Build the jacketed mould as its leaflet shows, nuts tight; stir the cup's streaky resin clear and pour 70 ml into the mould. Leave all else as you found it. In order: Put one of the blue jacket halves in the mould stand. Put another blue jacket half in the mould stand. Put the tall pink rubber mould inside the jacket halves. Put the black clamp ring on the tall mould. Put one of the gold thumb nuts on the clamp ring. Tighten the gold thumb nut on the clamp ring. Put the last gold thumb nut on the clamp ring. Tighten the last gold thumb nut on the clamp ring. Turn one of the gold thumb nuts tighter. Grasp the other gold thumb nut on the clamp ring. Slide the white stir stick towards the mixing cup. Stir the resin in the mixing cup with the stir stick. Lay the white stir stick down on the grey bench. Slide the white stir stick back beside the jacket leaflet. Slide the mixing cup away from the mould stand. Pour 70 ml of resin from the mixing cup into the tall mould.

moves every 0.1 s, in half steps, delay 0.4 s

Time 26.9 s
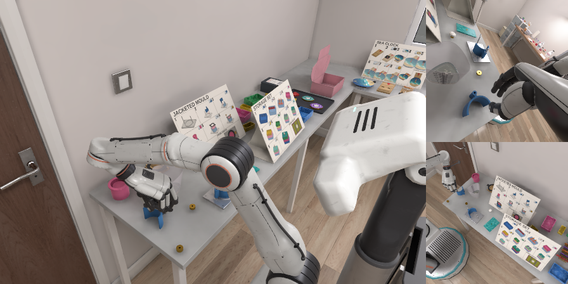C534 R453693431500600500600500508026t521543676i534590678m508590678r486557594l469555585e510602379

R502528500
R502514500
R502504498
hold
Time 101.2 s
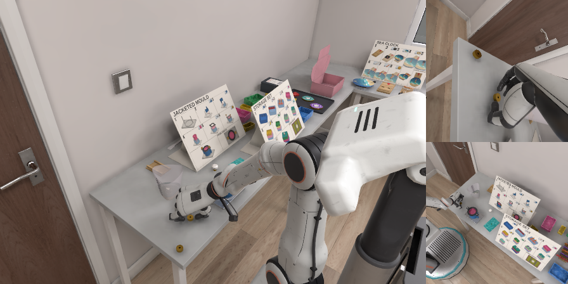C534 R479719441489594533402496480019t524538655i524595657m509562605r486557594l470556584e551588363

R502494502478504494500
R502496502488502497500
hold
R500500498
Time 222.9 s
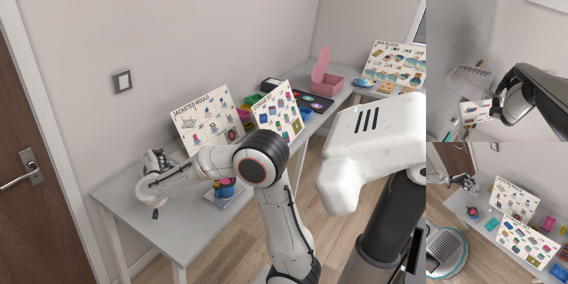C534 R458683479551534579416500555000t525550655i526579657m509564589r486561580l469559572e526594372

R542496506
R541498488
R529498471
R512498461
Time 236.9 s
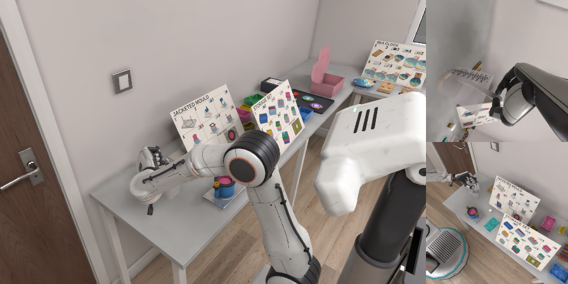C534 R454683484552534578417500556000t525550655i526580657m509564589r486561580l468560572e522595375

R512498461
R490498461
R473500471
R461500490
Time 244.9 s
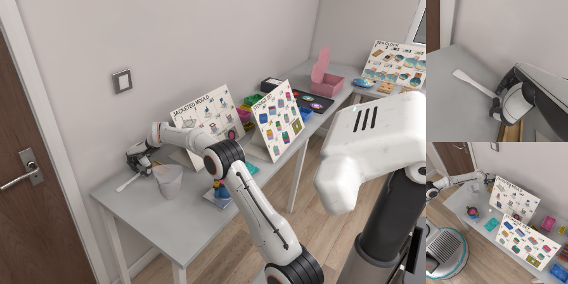C534 R417720508499600499415500553001t525550655i526580657m509564589r486561580l468560572e510627416

R500496498t500499500i500501500
R500496498t500498500i500502500
Rt500497500i500502500
R502494498t500497500i499503500
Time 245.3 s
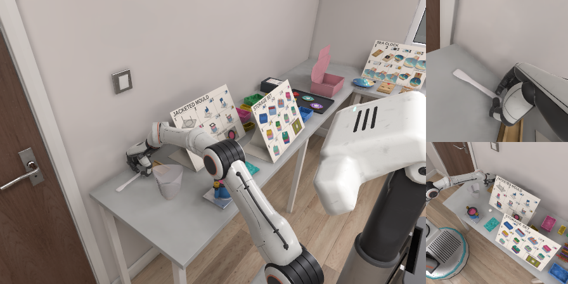C534 R418720508499600499415500553001t525550655i526580657m509564589r486561580l468560572e510627416

Rt500494500i499508500m500498506r500497504l501497503
R500492500t500494499i499509499m500497510r500496505l500498504
R500478500t500496499m500499512r500498509l501497508
R501462494500502500500m499500509r500499506l501499505
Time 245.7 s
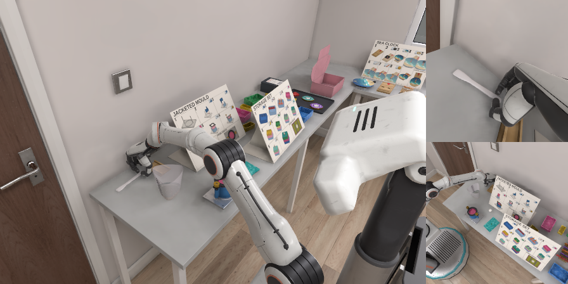C534 R418719508500600500415500553004t524547655i526581657m509564589r486561580l468560572e510627416

R494456477502516500500m499501506
R488466457504532502500t500501500r500500503l501500502
R485478448504538502500m500500502r500500503l500500502
R484488450504536502500r500500503l500500502
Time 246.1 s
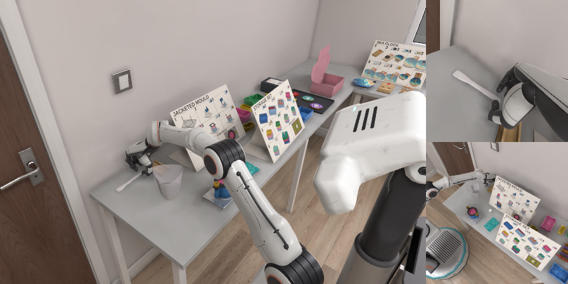C534 R417718508500600500415500553013t524541655i525591656m509561598r486557585l469557577e510627415

R484496454504532502500r500500503l500500503
R486500455506532501500
R486500453506532501500
R484500452504532500500l501499501
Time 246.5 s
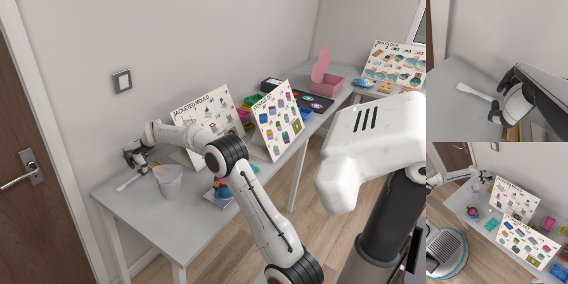C534 R415710501498600501427497569014t524542654i525592656m509562604r486557591l469556581e511617407

R484498452504534500500
R481500444506540499500
R478500434508550499500
R475500427508554499500
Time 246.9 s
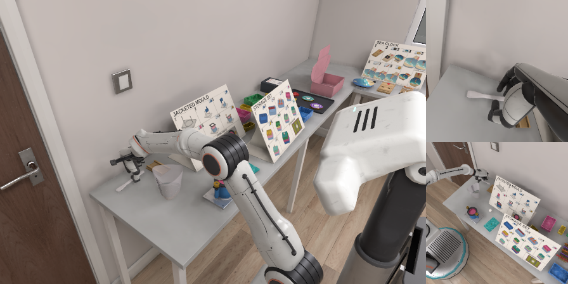C534 R412710491496600505446494584013t524542654i525592656m509561605r486557594l469556584e509612398

R473500427508554499500
R473500427508554497500
R474500429508554497500
R479502442506542497500
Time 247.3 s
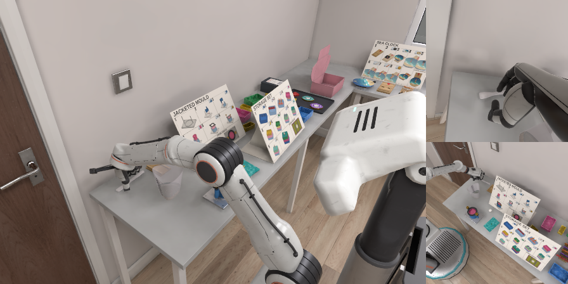C534 R408710480497600509474490596013t524542654i525592656m509561605r486557594l470555585e504611390

R486504459502530496500
R496502480500516496500
hold
R502500498
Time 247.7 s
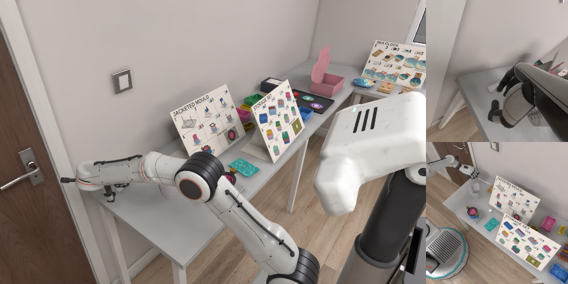C534 R402710465501599516514484598013t524542654i525592656m509561605r486557594l470555585e492619384

hold
hold
hold
hold
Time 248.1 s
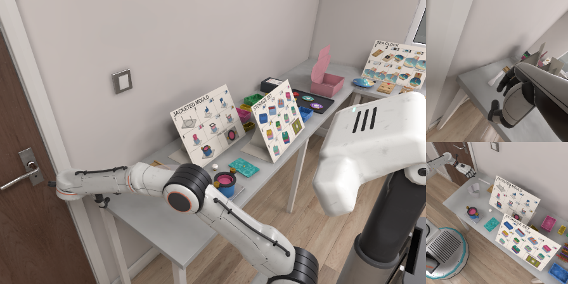C534 R400710460505598518528482594013t524542654i525592656m509561605r486557594l470555585e487625382

R504498502
hold
hold
hold
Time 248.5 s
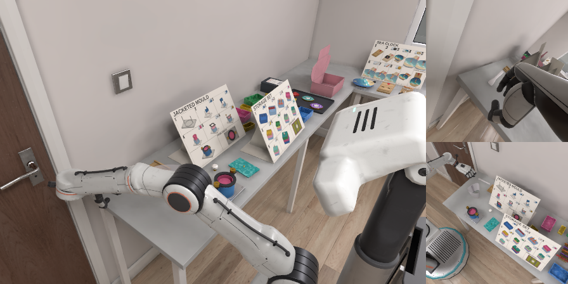C534 R400710460505598517528482594013t524542654i525592656m509561605r486557594l470555585e486625382

Rt502501501i500502502m500500501
Rt528515503i498517510m499501517r500499505
Rt556539495i499558511m497529558r498506539l500498513
Rt563563476i507589493m496599568r493558574l491522552
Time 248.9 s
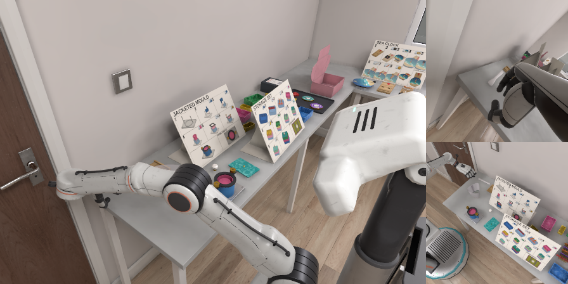C534 R400710460505598517528482594013t524542654i525592656m509561605r486557594l470555585e486625382

Rt537575458i510584472m498644524r490632547l477579558
Rt496569455i512542478m501614484r491636500l472610523
R502496500t489540470i508514489r496577475l478589484
Rt490517484i505504496m501510491r500515489l494539478
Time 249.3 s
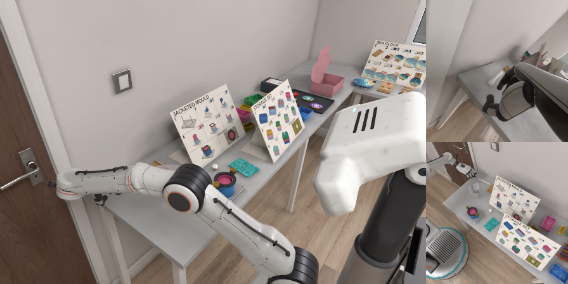C534 R400710460505598517528482594012t556557658i522617668m508564631r485555607l470554588e486625382

Rt501496504i503495505m500476515r501492506l500510490
Rt492486518i504484514m500406525r503447524l504482513
Rt480476526i503467524m501358477r508378501l516419518
Rt467471524i503472518m501386425r509371438l525387475
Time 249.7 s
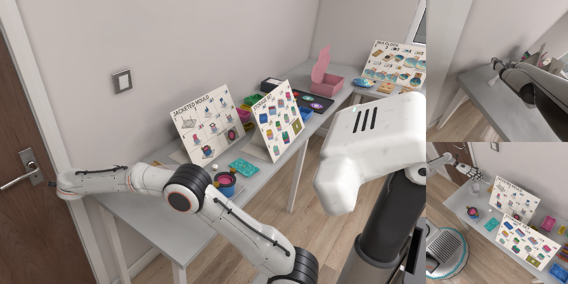C534 R400710460505598517528482594038t586643608i536696645m506708655r475698647l442660634e487625382

Rt471481511m501449419r506423414l520415437
Rt482493503i500490505r502484439l513470442
Rt495497499i499492504m500500488l504499473
Rm500501496r500501495l501502492
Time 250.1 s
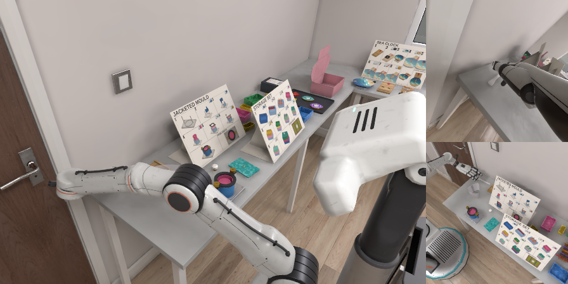C534 R400710460505598517528482594000t576631624i541680659m506607674r480630671l448637645e486625382

R502504500t500497500l501500497
R500518500l500500498
R498532500t500499500
R496536498t499500500
